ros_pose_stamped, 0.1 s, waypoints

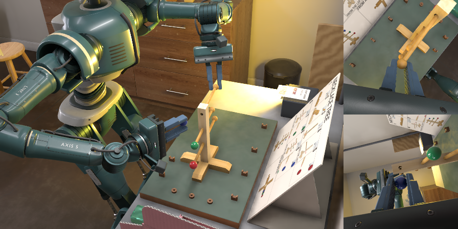R 430 -248 235, 47 88 -1, 0 -1 -100, 21. L 455 -51 245, 20 -34 -92, -89 -45 -3, 15. Base. Camera 777 -987 853, -37 72 -58, 91 41 -6
right_pose: {position: {x: 0.4301, y: -0.2482, z: 0.2351}, orientation: {x: -0.691, y: 0.170, z: -0.169, w: 0.681}}
right_gripper: {position: 0.0215}
left_pose: {position: {x: 0.4550, y: -0.0507, z: 0.2449}, orientation: {x: 0.832, y: -0.517, z: 0.179, w: 0.091}}
left_gripper: {position: 0.0148}
base: {forward: 0.0000, left: 0.0000, turn_left: 0.000}

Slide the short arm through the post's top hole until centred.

right_pose: {position: {x: 0.4303, y: -0.2479, z: 0.2354}, orientation: {x: -0.691, y: 0.170, z: -0.169, w: 0.681}}
right_gripper: {position: 0.0000}
left_pose: {position: {x: 0.4555, y: -0.0551, z: 0.2439}, orientation: {x: 0.832, y: -0.517, z: 0.178, w: 0.091}}
left_gripper: {position: 0.0000}
base: {forward: 0.0003, left: -0.0005, turn_left: 0.001}
